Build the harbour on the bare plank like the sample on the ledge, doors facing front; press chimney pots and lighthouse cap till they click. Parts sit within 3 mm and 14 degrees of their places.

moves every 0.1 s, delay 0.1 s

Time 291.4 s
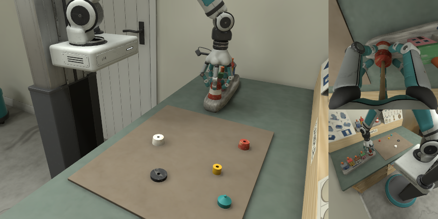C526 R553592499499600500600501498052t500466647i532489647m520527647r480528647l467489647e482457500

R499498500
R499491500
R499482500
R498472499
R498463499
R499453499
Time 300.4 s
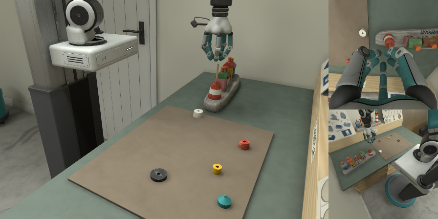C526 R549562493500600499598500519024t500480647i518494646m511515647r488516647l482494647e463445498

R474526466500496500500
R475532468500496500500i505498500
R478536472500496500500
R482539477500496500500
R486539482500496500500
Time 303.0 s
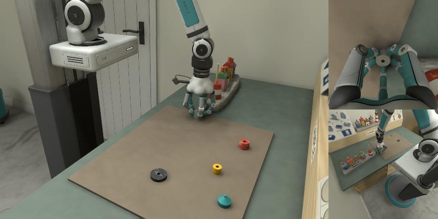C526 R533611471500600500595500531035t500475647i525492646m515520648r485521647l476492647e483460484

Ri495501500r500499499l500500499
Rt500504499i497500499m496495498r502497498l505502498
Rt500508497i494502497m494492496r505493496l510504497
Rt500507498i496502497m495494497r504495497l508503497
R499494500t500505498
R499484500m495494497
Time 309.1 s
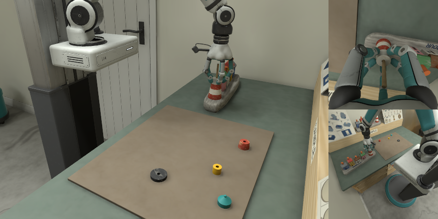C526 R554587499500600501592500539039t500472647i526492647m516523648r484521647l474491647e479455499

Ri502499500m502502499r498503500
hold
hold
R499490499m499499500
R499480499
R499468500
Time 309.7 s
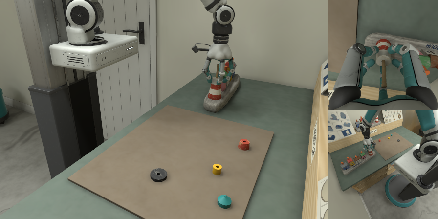C526 R553586499500600501592500539046t500469647i529491647m519525647r482525647l470491647e478454500

R498461500
R499455497
R499456494t500502500i499500500m499499500r501498500l502501500
R500466485t500504498i496501498m497496498r503496498l505502498
R501480475t500501500i499500500m499499500r501499500l502500500
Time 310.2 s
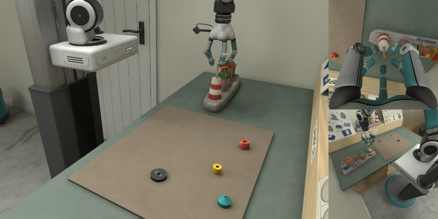C526 R554566498500600501592500539045t500470647i529491646m518525647r482525647l471491647e468447499

R504496464500501500500
R504509456
R504520451500501500500
R504525450499502500500
R504528451
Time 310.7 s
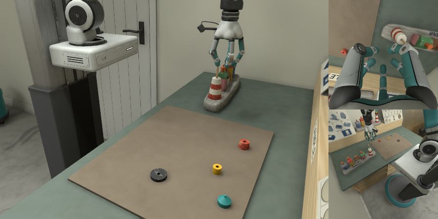C526 R556565478500600501592500538042t500471647i528491646m517523647r483524647l473491647e470449492

R504529451499501499500
R504530451500502499500
R504530451
R504529451499501500500
R504527450499502500500
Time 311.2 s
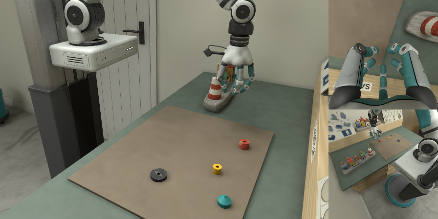C526 R559581452500600501594500535043t500471647i528491646m517523647r483524647l473491647e480459480

R504525450
R504522451500502499500
R504517455
R503511462499501499500
R502505472
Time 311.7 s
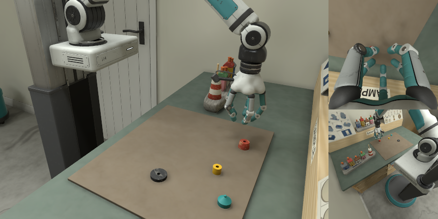C526 R562594426500600501595500533043t500471647i528491646m517523647r483524647l473491647e488474466

R501502481
R500500489
R499499494
R499499497
hold
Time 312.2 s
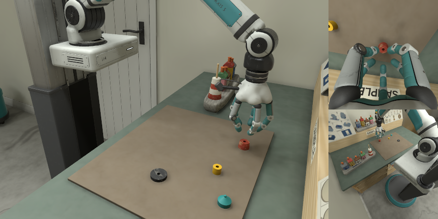C526 R562596417500600500595500532043t500471647i528491646m517523647r483524647l473491647e488478461

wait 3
R499499501
hold
R499499501
hold
hold
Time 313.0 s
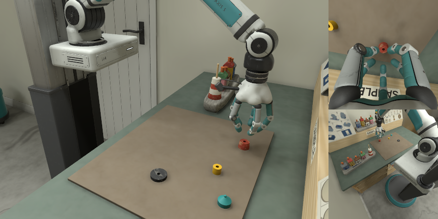C526 R563596417500600500595500532043t500471647i528491646m517523647r483524647l473491647e489478461

hold
R499505500500501500500
R499511500
R499518501
R499521501
R499523501
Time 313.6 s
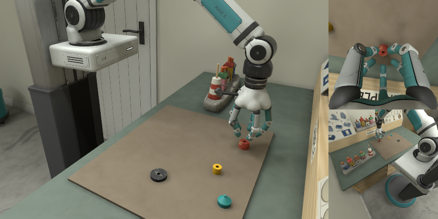C526 R563602417500600500595500531043t500471647i528491646m517523647r483524647l473491647e490481461

R499521500t500503500i499500500m499498500r501498500l502501500
R499515500t500506500i496501500m497496500r503496500l506502500
R498510500t500506500m497496500r503496500
Rt500506500i496502500m497496500r504495500l506502500
R499501500t500506500i495502500m497496500r504495500l506502500
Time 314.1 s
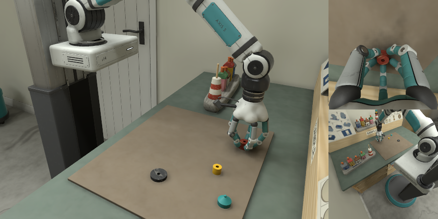C526 R562611417500600500595500531033t500477647i525492647m514520647r485520647l477492647e492486459

Rt500506500m497496500r504495500l506502500
Rt500501499i495501500m500499499r501499499l501501499
Ri495501500
Rt500504498i499500499m498497498r502496498l504502498
R499497500t500508497i496502497m494493497r505492496l509503496
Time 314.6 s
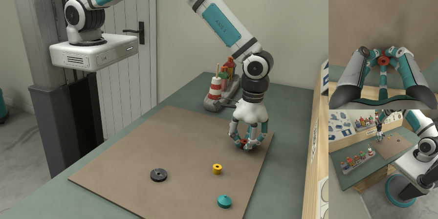C526 R563611417500600500595500531030t500479647i520493647m514519647r487519647l479493647e492487459

R499488500i495502497
R499477503l508503497
R497466511m495493497r505492497
R496460520
R496458530i494501497m494492496l508503496
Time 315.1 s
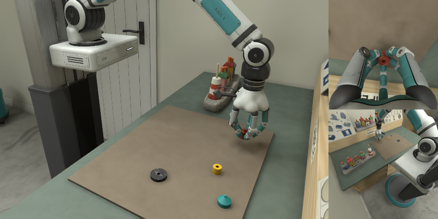C526 R562600420500600500595500531028t500480647i520494646m514519648r487518648l481493648e490481461

R495460538501499501500r506492496
R494462542501498501500i493502497l509504496
R494464544t500508497r506491495
R494467546500498500500i492502496m493491495l510504495
R494469547
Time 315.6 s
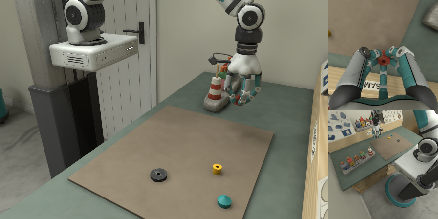C526 R560580441500600500594500533027t500480647i520494646m514519648r488518648l481493648e482463474

R493470547
R493472548501498500500
R493474549
R493476551
R493478552500499501500
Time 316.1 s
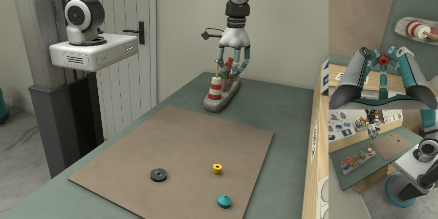C526 R557566467500600500593500536027t500480648i520494646m514519648r488518648l481493648e473451487

R493481552500498501500
R493487549501498500500
R493493544
R495501534501499500500
R496507524
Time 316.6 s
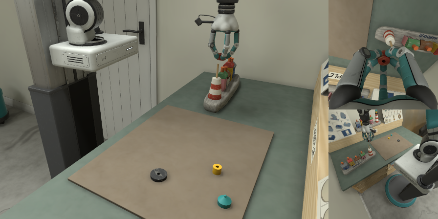C526 R554559493500600500592500538027t500480648i520494646m514519648r488518648l481493648e466446498

R497508513500499500500
R498506505
R498503501
R499500500501500500500
hold
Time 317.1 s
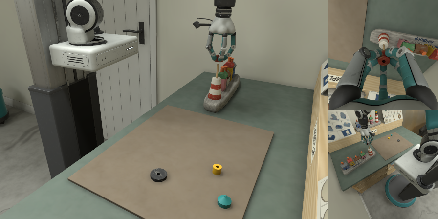C526 R553563498500600500592500539027t500480648i520494646m514519648r488518648l481493648e466446500

hold
hold
hold
R498499499
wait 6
R498502499500500499500t500507497i493503497l509505496
R498506499500500498500
R499509499
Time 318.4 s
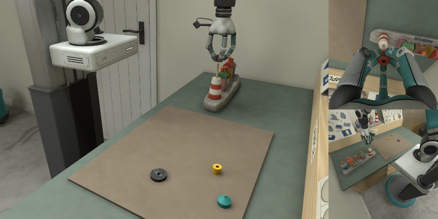C526 R553563498500600500592500539027t500480648i520494646m514519648r488518648l481494648e466446500

R499512500
R499516500
R498519500
R498522499500500499500
R499523499
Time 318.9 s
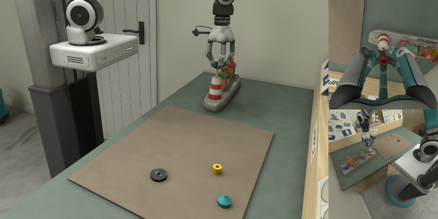C526 R553571498501600500592499539027t500480648i520494647m514519648r488518648l481494648e470448500

R499519499
R499514500
R498509500
R498505499
hold
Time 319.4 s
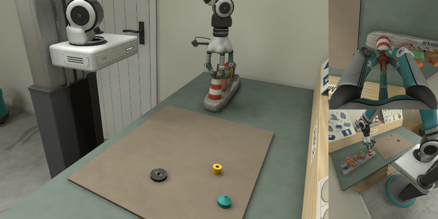C526 R553581499502600500592498539027t500480648i520494647m514519648r488518648l481494648e475451500

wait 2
R499500500t500504499i496501498m496496498r503495498l505502498
Rt500501500i499500500m500499500r500499500l501500500
Rt500499500i501500500m500501500r500501500l499500500
R499501499m500501500r500501500
Rt500499499i501500499m500501499r499501499l499500499
Rt500499500i501500500m501501500l499500500
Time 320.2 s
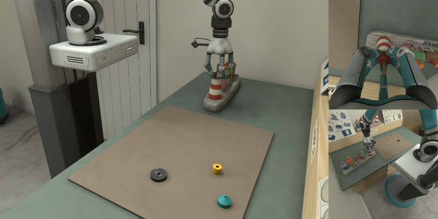C526 R553581498502600500592498539031t500479648i522494647m515520648r487519648l480493648e475452500

Rt500495500i505498500m503503500r497504500l495499500
Rt500492499i509497500m504506499r496505500l492498499
Rt500494499i507497500m503504499r497503499
Ri502499500m501501499l496499499
Ri499500500m499499500
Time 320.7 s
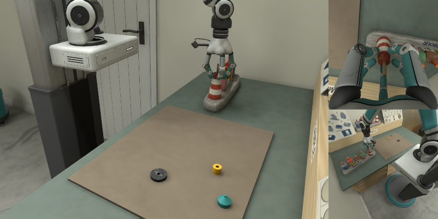C526 R553581498502600500592498539043t500471647i529491647m518525647r484523647l473491647e475452500

Ri498500500m499498500
R499497500
R499489500i499500500m499499500
R498479500l501500500
R498467499t500501500
R498460497
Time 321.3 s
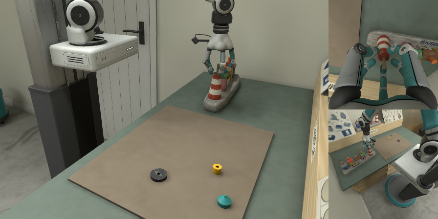C526 R553576498502600500592498539042t500471647i527491647m517523647r483523647l473491647e473450500

R495456491
R490459483t500498500i501500500m501501500r499501500l498499500
R483468470t500495500i504499500m503504500r497504500l495498500
R478480459t500493500i506498500m504505500r496505500l493498500
R476492452
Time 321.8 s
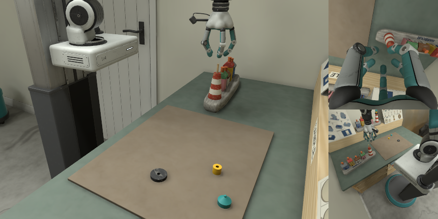C526 R548556489502600500592498539047t500468647i529490647m518525647r482525647l470490647e460443498

R474501450500501501500l497499500
R474507450
R474510451500501500500m500501500
R474513451499501500500
R474515451499501501500
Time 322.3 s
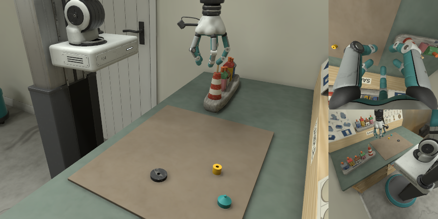C526 R536559463502600501593498538055t500465647i533489647m521528647r479528647l466489647e453441491

R474518452499501501500
R474519452500502500500
R475520452
R475520453499501500500
R475521454
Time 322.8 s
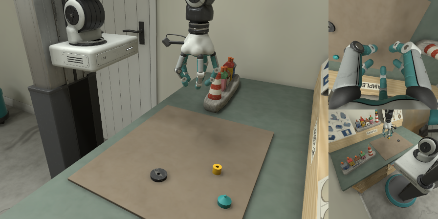C526 R522569437501600501593498536055t500465647i533489647m521529647r479528647l466489647e454443481

R475522454499501501500
R476522454
R476523454499501500500
R476523454499502500500
R476523455
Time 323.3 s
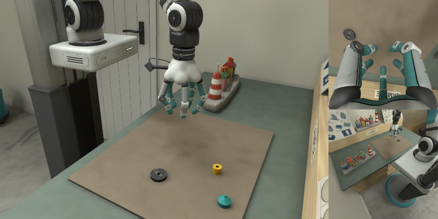C526 R510581413501600501594499534055t500465647i533489647m521529647r479528647l466489647e457449467

R477523455
R477523456499501500500
R478521460
R481518466499501500500
R486513474
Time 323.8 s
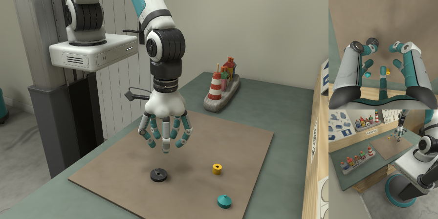C526 R498594390500600501595499532055t500465647i533489647m521529647r479528647l466489647e457459451

R490509481
R493505489
R496502495
R498500499
hold
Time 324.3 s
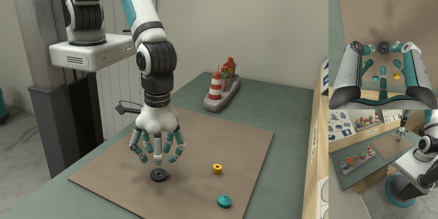C526 R494598382500600500595500532055t500465647i533489647m521529647r479528647l466489647e457464445

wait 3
R500499501
R500499502
R500499502
hold
hold
R500505501
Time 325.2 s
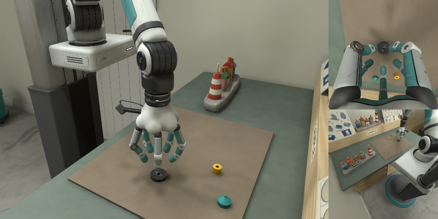C526 R494597382500600500595500532055t500465647i533489647m521529647r479528647l466489647e457464445

R500511502
R500518503500501500500
R500522502
R500523501
R500520501t500502500i498501500m499498500r501499500l502501500
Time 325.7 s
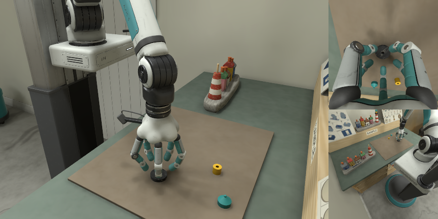C526 R495606383500600500595500531055t500465647i533489647m521529647r479528647l466489647e459467442

R500515501500500500500t500506500i495502500m497495500r503496500l505502500
R499510501
R499504501t500506500i495501500m497495500r503496500l505501500
R499501501t500506500i495501500m496495500r503496500l505501500
Rt500506500i495501500r503496500l505501500
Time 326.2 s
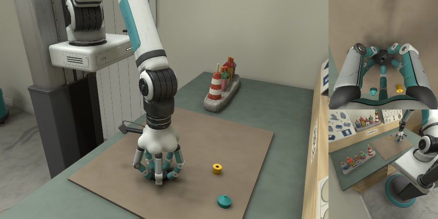C526 R495612383500600500595500531043t500471647i528491647m517523647r482525647l472491647e460472439

Rt500500499i499500500m499499500r500500499l502501500
Rt500504497i495502497m496495497r503495497l505502497
Rt500507497i492503496m494492496r506492496l508503496
R499499501
R499491502
R501482504
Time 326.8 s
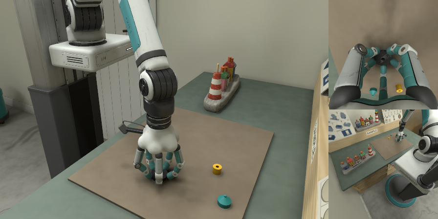C526 R495612383500600500595500531040t500473647i526491646m516522647r483524646l473492646e460472439

R505475512r505493497l508502497
R510474521
R515473531
R519472538500499500500
R521472543
